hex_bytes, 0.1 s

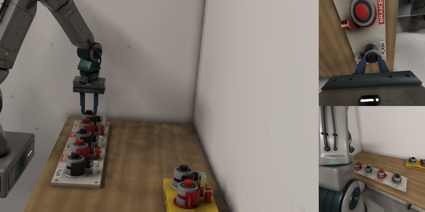R -219 468 1719, 2 99 15, -100 2 1, 34. Camera 543, 2 24 97, 100 -8 0

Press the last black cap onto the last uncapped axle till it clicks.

800800800800800800B17
